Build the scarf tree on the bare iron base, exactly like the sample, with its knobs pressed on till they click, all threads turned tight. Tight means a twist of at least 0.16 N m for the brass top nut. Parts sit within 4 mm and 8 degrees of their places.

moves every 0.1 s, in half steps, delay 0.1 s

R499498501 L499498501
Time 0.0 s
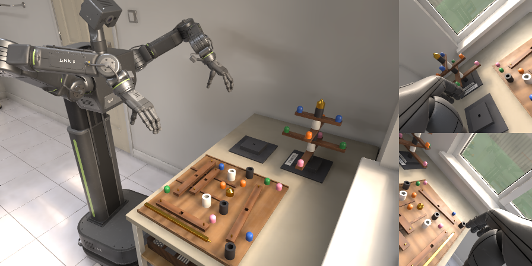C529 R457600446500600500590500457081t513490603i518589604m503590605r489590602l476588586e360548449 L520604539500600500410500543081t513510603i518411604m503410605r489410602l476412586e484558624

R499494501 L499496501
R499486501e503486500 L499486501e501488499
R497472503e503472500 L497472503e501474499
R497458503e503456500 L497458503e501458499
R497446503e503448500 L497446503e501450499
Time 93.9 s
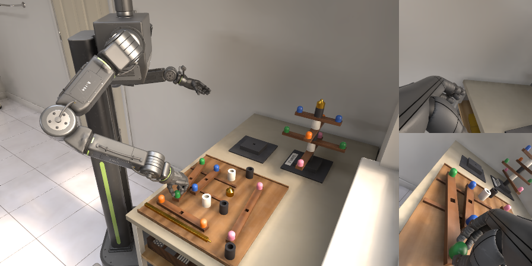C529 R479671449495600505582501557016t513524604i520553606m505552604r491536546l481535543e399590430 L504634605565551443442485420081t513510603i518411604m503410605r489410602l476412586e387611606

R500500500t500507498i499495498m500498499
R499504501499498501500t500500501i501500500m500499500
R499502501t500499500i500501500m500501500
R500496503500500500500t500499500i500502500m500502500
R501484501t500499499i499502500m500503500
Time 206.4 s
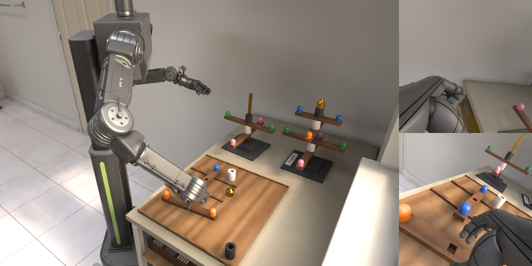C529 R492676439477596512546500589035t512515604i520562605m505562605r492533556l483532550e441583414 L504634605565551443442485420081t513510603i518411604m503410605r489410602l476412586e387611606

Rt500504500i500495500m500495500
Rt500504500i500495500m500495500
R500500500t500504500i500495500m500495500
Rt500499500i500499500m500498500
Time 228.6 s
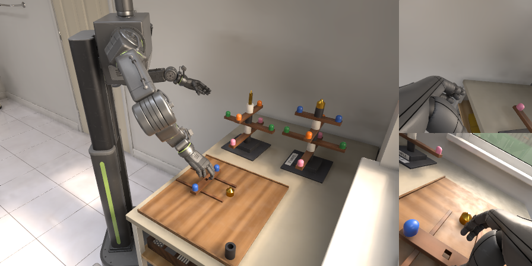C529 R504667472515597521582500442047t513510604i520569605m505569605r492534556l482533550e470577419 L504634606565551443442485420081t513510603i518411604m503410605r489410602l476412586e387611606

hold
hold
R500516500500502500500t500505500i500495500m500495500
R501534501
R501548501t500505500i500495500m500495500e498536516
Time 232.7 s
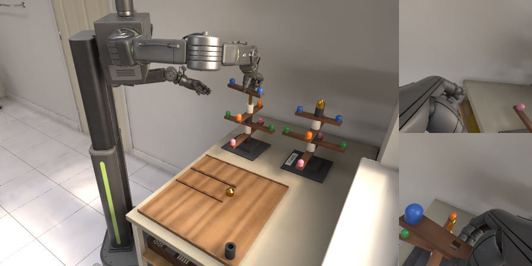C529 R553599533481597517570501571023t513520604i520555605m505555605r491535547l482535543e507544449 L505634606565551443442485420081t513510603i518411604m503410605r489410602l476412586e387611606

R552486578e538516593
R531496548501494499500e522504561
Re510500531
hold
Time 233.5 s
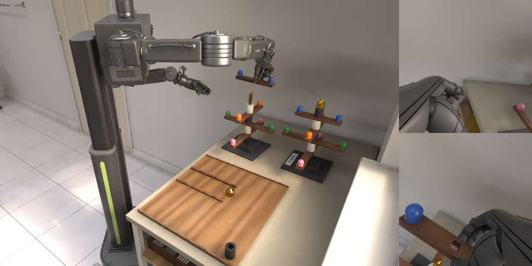C529 R562597546480597516562500578023t513520604i520555605m505555605r491535547l482535543e511546462 L505634606565551443442484420081t513510603i518411604m503410605r489410602l476412586e387612606

hold
R494500497
hold
hold
hold
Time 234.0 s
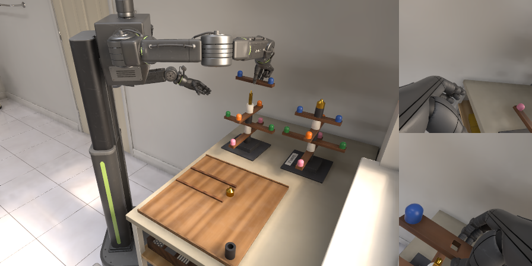C529 R562597545480597516562500578023t513520604i520555605m505555605r491535547l482535543e511546461 L505634606565551443442484420081t513510603i518411604m503410605r489410602l476412586e387612606

R499498499
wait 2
R492514500
R487532501
R484544501499500499500
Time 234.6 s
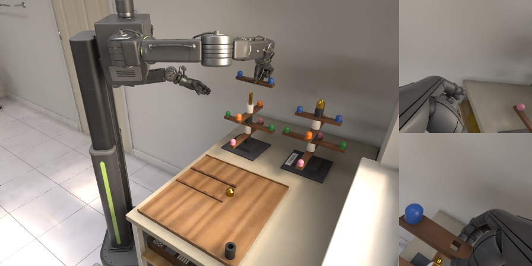C529 R561598545480597516562500578023t513520604i520555605m505555605r491535547l482535543e511546461 L505634606565551443442484420081t513510603i518411604m503410605r489410602l476412586e387612606

R484544501
R489538500
R492528500
R496522498500502500500
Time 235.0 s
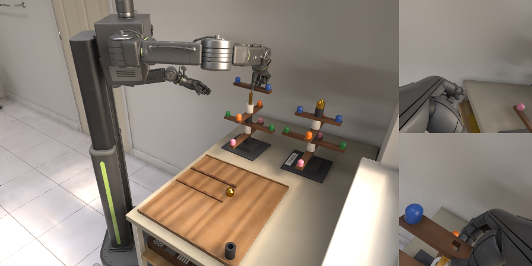C529 R559606546480597515562500578023t513520604i520555605m505555605r491535547l482535543e511550461 L505634606565551443442484420081t513510603i518411604m503410605r489410602l476412586e387612606

R496518498
R497520500
R497522500
R499516499
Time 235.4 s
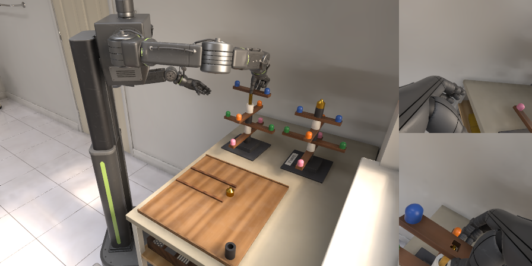C529 R559610546480597516563500578023t513520604i520555605m505555605r491535547l482535543e511552461 L505634606565551443442484420081t513510603i518411604m503410605r489410602l476412586e387612606

hold
hold
hold
R497498500
hold
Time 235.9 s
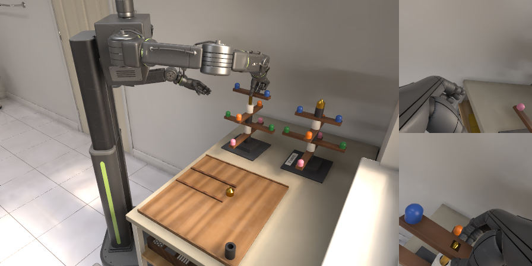C529 R559612546480597516563500578023t513520604i520555605m505555605r491535547l482535543e511553461 L505634606565551443442484420081t513510603i518411604m503410605r489410602l476412586e387612606

Rt500519494m500491497r500501500
R497498500
hold
hold
R497520500501498499500
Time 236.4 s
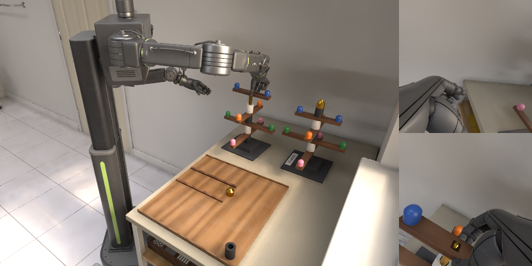C529 R559612546480597516563500578023t512520604i520555605m506556606r491536547l482535542e511553461 L505634606565551443442484420081t513510603i518411604m503410605r489410602l476412586e387612606

R497544500501496499500
R497560500
R499558499500496500500e500532511
R499538499
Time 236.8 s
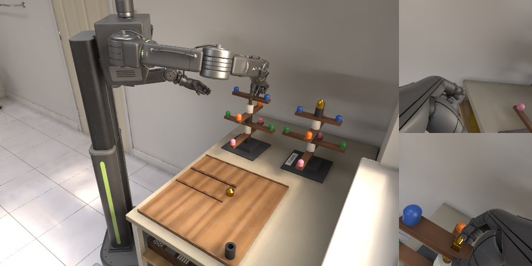C529 R559617546480597516562500579023t512520604i520555605m506556606r491536547l482535542e511557462 L505634606565551443442484420081t513510603i518411604m503410605r489410602l476412586e387612606

R499518499
Rt503519495i499492498m499490496
hold
hold
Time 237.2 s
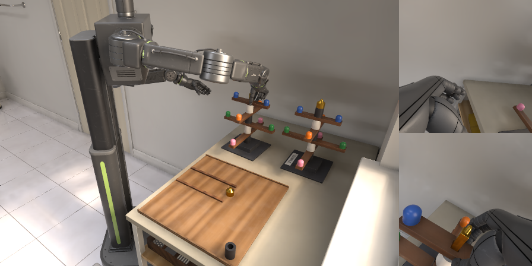C529 R559622546480597516561500579023t512520604i520555605m506556606r491536547l482535542e512559463 L505634606565551443442484420081t513510603i518411604m503410605r489410602l476412586e387612606

hold
R497498500t501512497i499495499m500494498
R497498500500498500500t500502500i500499500m500499500
Rt500499500i500501500m500501500
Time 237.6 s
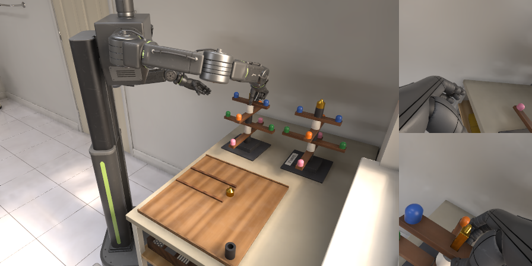C529 R559623546480597516561500579023t513520604i520556605m505556606r491536547l482535542e512559463 L505634606565551443442484420081t513510603i518411604m503410605r489410602l476412586e387612606

Rt500499500i500501500m500501500
Rt500498500i500502500m500502500
R500496497t500498500i500503500m500503500
R513480488500502500500t500493500i500507500m500508500r500499502l500499502
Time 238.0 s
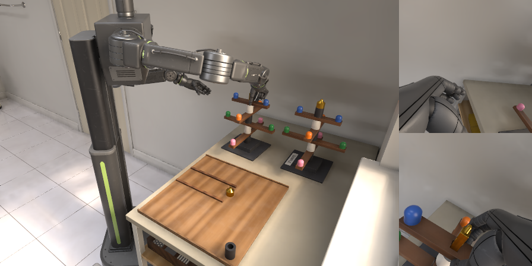C529 R559622546480597515560500580027t513518604i520558605m505558606r491536547l482535542e512559463 L505634606565551443442484420081t513510603i518411604m503410605r489410602l476412586e387612606

R526460472t500490500i500512500m500513500r500498503
R525432457t500492500r500498505l501498505
R514418440m500506499r500500504l500500503
R504434414r500500503l500500502e478468436
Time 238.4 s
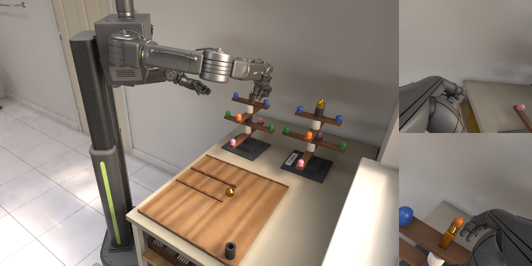C529 R563617542480597516561500579047t513509605i521568605m505569606r491534550l482533545e511558461 L505634606565551443442484420081t513510603i518411604m503410605r489410602l476412586e387612606

R499466388l500500501e468484423 Le501496499
R498502373r500500502l500500501e463502420
R498524367500502500500i499500500
R498534367501508501500r500500502l501500501
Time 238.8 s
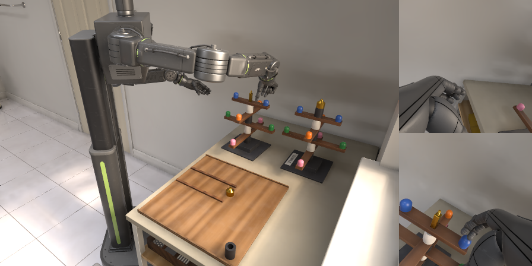C529 R563610526480597516561500579050t513508605i521570605m505571605r491534553l482533547e506554449 L504634606565551443442484420081t513510603i518411604m503410605r489410602l476412586e387611606

R497542368501516504500l501500501
R494546371501524504500l500500501
R491550371501530504500l500500501e445516436
R490550372503534503500l500500501e442510439
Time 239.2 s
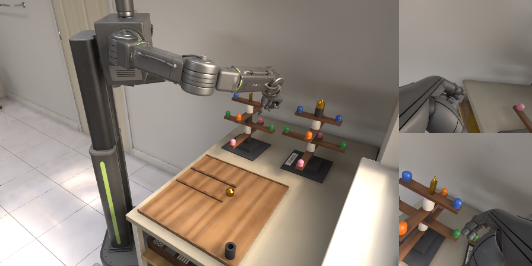C529 R563616503480596518567500574050t513508605i520570605m505571605r492534555l482533549e498558436 L505634606565551443442484420081t513510603i518411604m503410605r489410602l476412586e387611606

R487550372503536503500
R482550374504538504500
R480550373506540503500
R475550375506542503500
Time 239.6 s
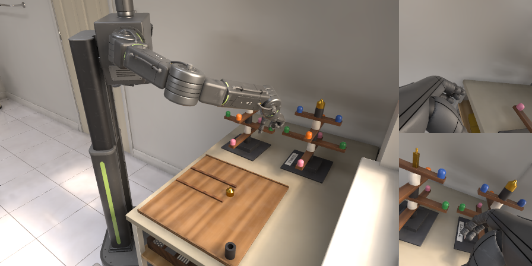C529 R561626479483595525583500556050t513508605i520570605m505571605r492534555l482533549e485561424 L505634606565551443442485420081t513510603i518411604m503410605r489410602l476412586e387611606

R470550375506542503500
R467550375506544503500
R464550377506544503500e442502467
R460550379506546503500e448500472
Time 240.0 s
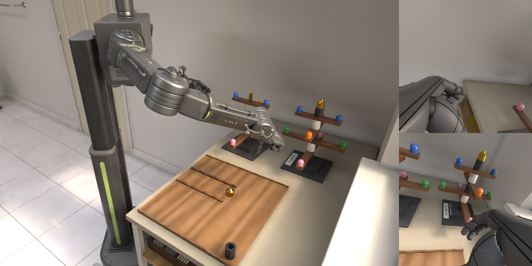C529 R557635457489594533594500534050t513508605i520570605m505571605r492534555l482533549e474563417 L505634605565551443442485420081t513510603i518411604m503410605r489410602l476412586e387611606

R458550380504546502500
R454550381506544500500
R450550383506544500500
R445548381506544500500
